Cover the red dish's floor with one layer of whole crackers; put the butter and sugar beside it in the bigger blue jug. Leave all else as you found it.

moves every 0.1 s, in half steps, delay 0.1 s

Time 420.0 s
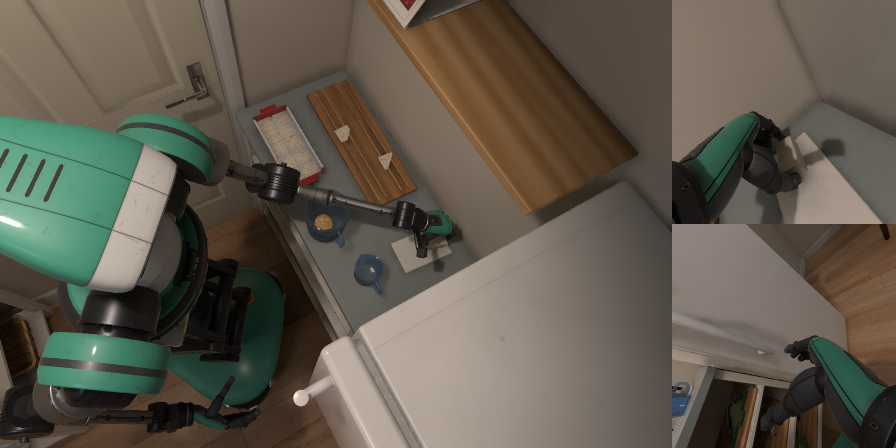C568 R461832249574512566559536428096t515488623i521606624m504606625r487607622l472604602e367750241 L599804357518598494404517477035t515488624i515420626m506457574r490460566l479461560e484751372

Lt500497500i500504500r500500499
Lt500495500i500505500m500500497r500500497l500500498
L500496500t500494500i500506500
L500480500t501494499i501507499m500500497r500500497l501500497
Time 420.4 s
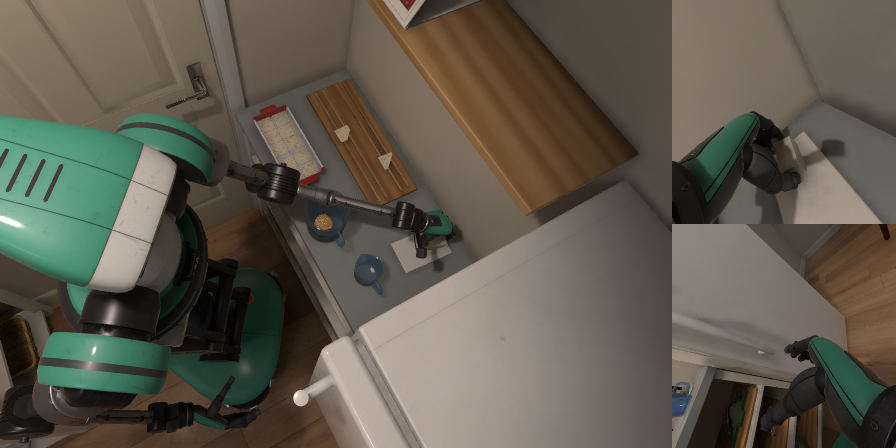C568 R461832249574512566559536428096t515488623i521606624m504606625r487607622l472604602e367750241 L599804357518598494404517477034t515488625i515422625m506457573r490460565l479461559e484751372

L496458501t501494499m500500497r500500497
L483430505502506499500m500500497l501499498
L464416506502512501500t500493500m500500497r500499498l500499498
L439420512505522503500
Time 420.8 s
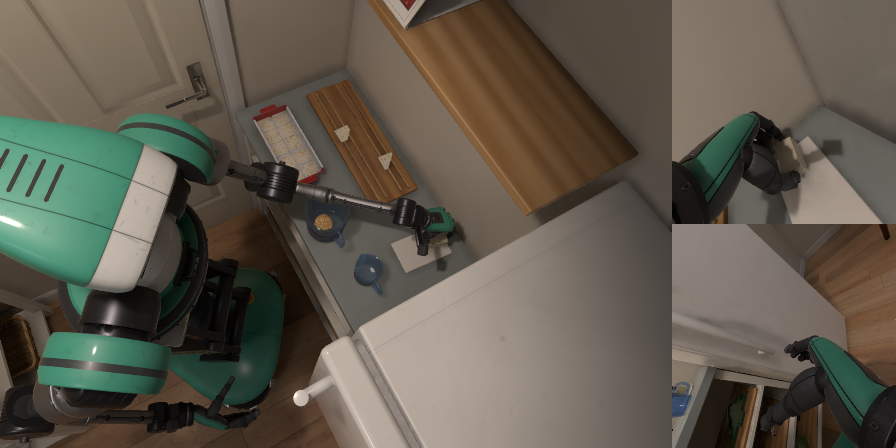C568 R461832249574512566559536428096t515488623i521606624m504606625r487607622l472604602e367750241 L598796357519598494404517478032t515487624i515423625m506456569r490460562l479461556e482752374

L419436514507528504500
L406448515507534504500m500499499r500499498l500499499
L406450515508534506500
L406450515508534506500e449502575
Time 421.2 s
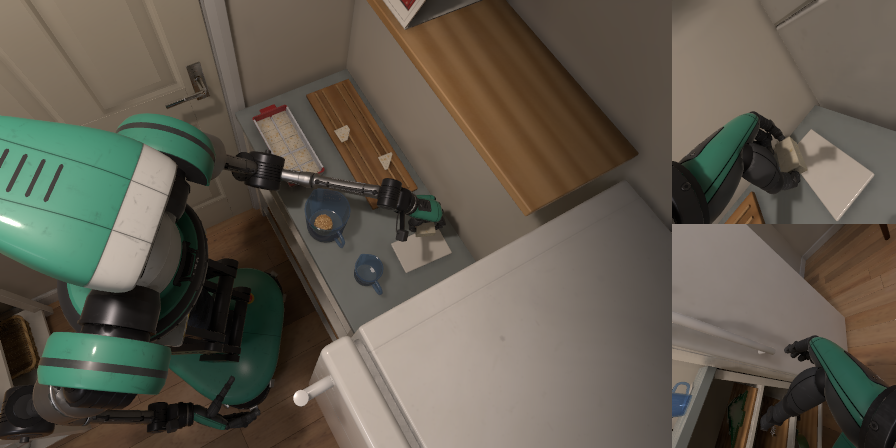C568 R461832249574512566559536428096t515488623i521606624m504606625r487607622l472604602e367750241 L581781360516599496401516499032t515486625i515423625m506456567r490459560l478459554e469758390

L406450515508534506500
L406452515508534506500
L406452515508534506500
L404458514508534506500
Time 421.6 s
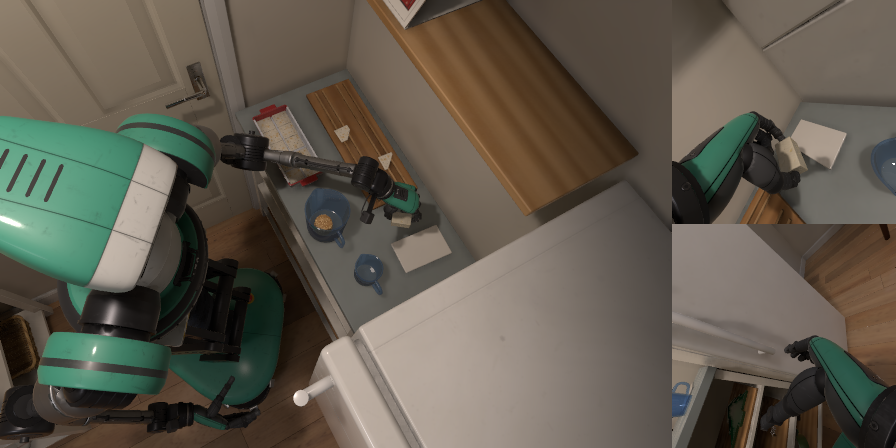C568 R461832249574512566559536428096t515488623i521606624m504606625r487607622l472604602e367750241 L564773362513599498403513519032t515486625i515423625m506455566r490459559l478459554e462758400

L402466514508536506500
L400476513508536506500
L398486513508536506500
L398494513508536506500
